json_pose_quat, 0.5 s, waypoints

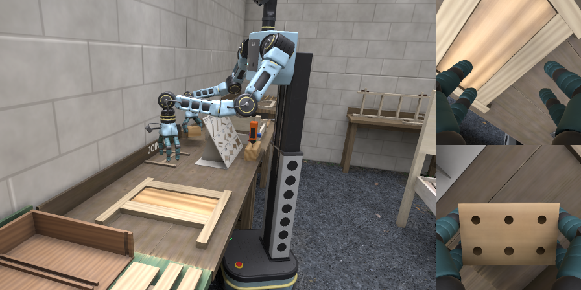R 368 -415 887, -11 33 -94, 94 34 0, 83, tips 19 -49 131, 19 50 131, -19 50 131, -19 -49 131. L 516 286 974, -2 7 -100, 32 -94 -7, 79, tips 19 47 131, 19 -48 131, -19 -47 131, -19 47 131. Base. Camera 503 1396 1376, -16 -94 -31, -99 15 4
{"right": {"position": [0.368, -0.415, 0.887], "rotation": [0.143, -0.567, -0.805, -0.104], "gripper": 0.083, "thumb": [0.019, -0.049, 0.131], "index": [0.019, 0.050, 0.131], "middle": [-0.019, 0.050, 0.131], "ring": [-0.019, -0.049, 0.131]}, "left": {"position": [0.516, 0.286, 0.974], "rotation": [0.035, -0.986, -0.162, 0.005], "gripper": 0.079, "thumb": [0.019, 0.047, 0.131], "index": [0.019, -0.048, 0.131], "middle": [-0.019, -0.047, 0.131], "ring": [-0.019, 0.047, 0.131]}, "base": [0.000, 0.000, 0.000]}

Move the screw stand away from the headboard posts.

{"right": {"position": [0.346, -0.455, 0.829], "rotation": [0.149, -0.506, -0.845, -0.090], "gripper": 0.068, "thumb": [0.019, -0.007, 0.123], "index": [0.019, -0.011, 0.112], "middle": [-0.019, -0.012, 0.111], "ring": [-0.019, 0.010, 0.114]}, "left": {"position": [0.516, 0.287, 0.974], "rotation": [0.034, -0.986, -0.162, 0.006], "gripper": 0.078, "thumb": [0.019, 0.048, 0.131], "ring": [-0.019, 0.048, 0.131]}}
